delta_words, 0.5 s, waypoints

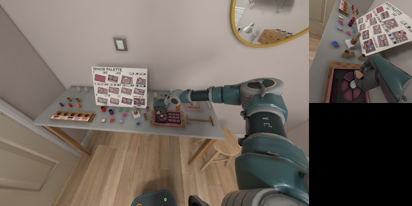R 29 585 467, -1 100 1, -82 -1 57, 11, tips 15 28 124, 15 65 125, 7 44 71, -9 41 63, -22 39 57. Base. Camera 630, 0 72 69, 100 0 0

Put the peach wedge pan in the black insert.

R down 5 tipaway 0 close 1t500500500m500500500r500500500l500500500
